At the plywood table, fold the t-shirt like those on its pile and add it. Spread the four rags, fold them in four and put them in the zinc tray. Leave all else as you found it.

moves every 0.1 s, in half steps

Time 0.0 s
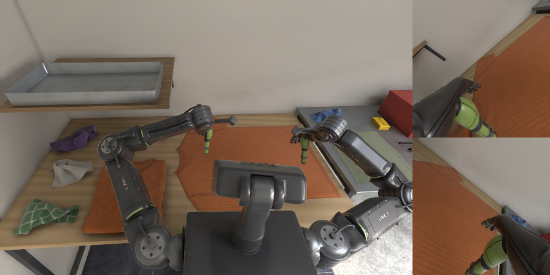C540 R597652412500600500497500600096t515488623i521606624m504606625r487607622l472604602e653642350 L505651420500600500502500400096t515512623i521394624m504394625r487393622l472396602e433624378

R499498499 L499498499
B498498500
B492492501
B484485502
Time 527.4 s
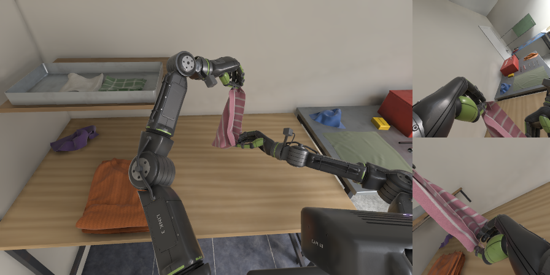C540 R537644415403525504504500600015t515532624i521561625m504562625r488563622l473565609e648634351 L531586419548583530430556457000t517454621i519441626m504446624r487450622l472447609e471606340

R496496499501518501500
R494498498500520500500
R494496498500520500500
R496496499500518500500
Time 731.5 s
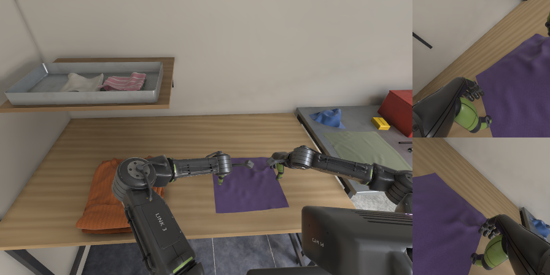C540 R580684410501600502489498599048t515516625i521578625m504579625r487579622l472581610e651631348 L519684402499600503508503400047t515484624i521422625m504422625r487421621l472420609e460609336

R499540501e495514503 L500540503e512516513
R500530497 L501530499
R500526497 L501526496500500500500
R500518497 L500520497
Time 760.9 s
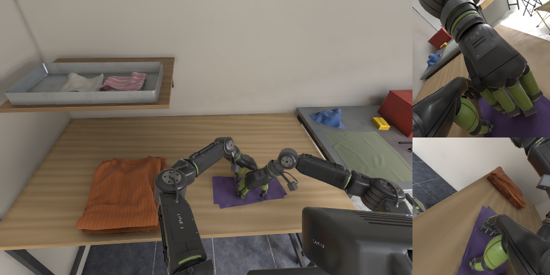C540 R552691385499600503401500486064t515507625i521586625m504586625r487586622l472589609e641644352 L550691406501600498401501485064t515493624i521414625m504415625r487414621l473411609e479632348

Rt501505500i500496500m500499500r500493500l500493500 L499508499t500493500i500504500m500502500r500507500l500507500
R501508499t501510500i499494500m500497500 Lt500488500i500507500m500504500l500507500
Rt501513499i499492500m500496500l500496500 Lt500488500i500507500
Rt501515499i500491500m500495500r500498500l500498500 L497508497t500490500i500506500m500505501r500503500l500503500
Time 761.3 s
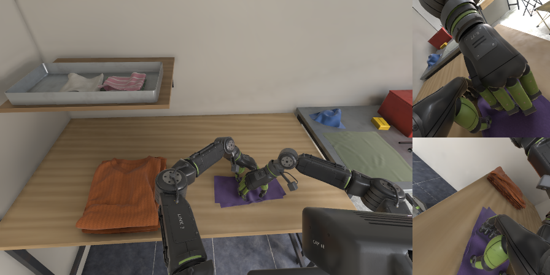C540 R553691385499600504401500486052t515514624i521580625m504582625r487579622l472582609e641644352 L550691406501600498401501485050t515484624i521420625m504417624r487421621l473419609e479633348

Rt501515499i500491500m500494500r500496500l500496500 L497510497t500494500m500505501r500504500l500504500
R501510499t501509499m500494499r500494500l500494500 Lt500497500i500504500m500505501r500505500l500505500
R501510499t500504500i500494500m500495500r500493500l500493500 Lt500499500r500505500l500504500
Rt500501500m500497500r500494500l500494500 Lm500504500l500503500
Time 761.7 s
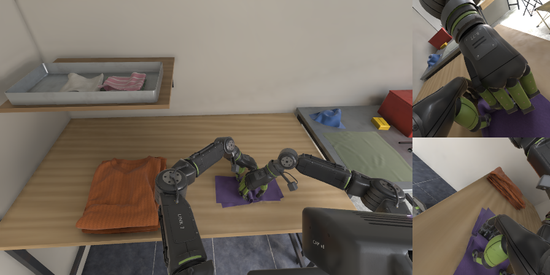C540 R552691385499600503401499486036t515523623i521574625m504576625r487572622l472574609e641644352 L550691406502600498401501485044t515481624i521423625m504421625r487427621l473424609e479633348

Rt500498501i500498500r500499500l500499500 Lt500501500m500502500r500501500l500501500
Rt500495500i500502500m500501500r500504500l500504500 Lt500502500i500499500r500497500l500497500
Rt500493500i500504500m500503500r500507500l500507500 Lt500503500m500500501r500495500l500495500
Rt500492501i500505501 Lr500495500
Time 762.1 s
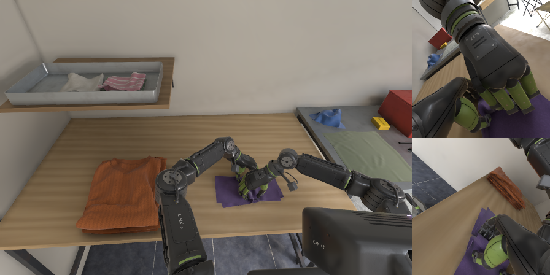C540 R552691385499600503401499486040t515521623i521574625m504577625r487576622l472578609e641644352 L550691406501600498401501485045t515482624i521423625m504422625r487423621l473421609e479633348

Rt500492501r500503500l500503500 Lt500503501i500499500
Rt500495502i501503501m500499501r500499500l500499500 Lt500501501i499500500m500499501r500502500l500502500
Lt500495500i500503500m500500501r500506500l500505500
Lt501491499i500505500m500502500l500505500
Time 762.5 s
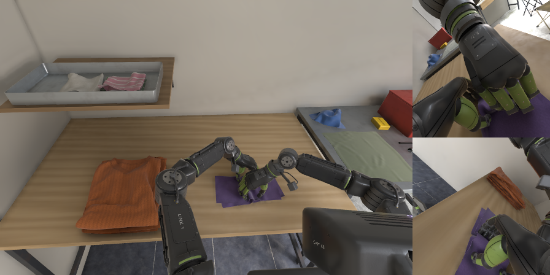C540 R552691385499600504401499486043t515518625i521575626m504576626r487576622l472578609e641644352 L550691406501600498401501485043t515481624i521425625m504422625r487426622l473424609e479633348

Rm500499500 Lt501490498i500505499
Rt499500500i500499500r500495500l500495500 Lt501490498i500505499m500504500r500502500l500503500
Rt500506499i500497499m500498499r500493500l500493500 Lt500492498i500506499m500504500r500503500
Rt500510498i500494499m500497499 Lt500496500i500504500l500502500
